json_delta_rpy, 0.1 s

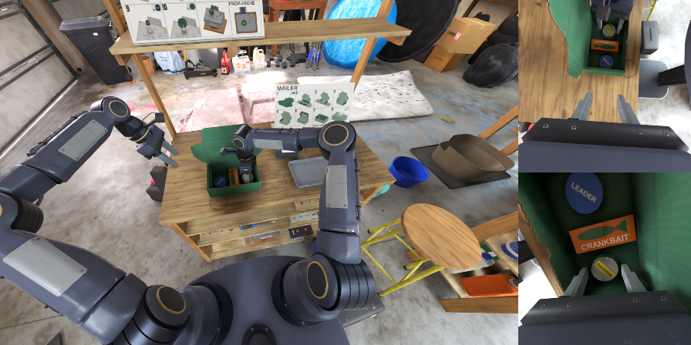R 539 -58 923, 0 0 -100, 99 -16 0, 62. L 546 208 1086, -1 -41 -91, -100 1 0, 46. Base. Head -12 52. Camera 49 -14 1561, 61 -12 -79, -20 -98 0

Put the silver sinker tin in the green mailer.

{"right": {"position": {"x": -0.5, "y": 1.2, "z": 21.3}, "grip": 0.57}, "left": {"position": {"x": 5.6, "y": -4.5, "z": 2.5}, "rotation": {"roll": -1.1, "pitch": 0.1, "yaw": 0.0}}}
